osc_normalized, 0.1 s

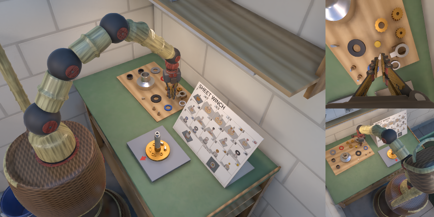R 695 179 60, 1 1 -100, 96 -28 0, 8. Base. Camera 128 -778 1104, 33 61 -72, 88 -47 0

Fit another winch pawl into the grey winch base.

[-0.061, -0.065, 0.050, 0.015, -0.003, 0.227, 1.00, 0.000, 0.000, 0.000]
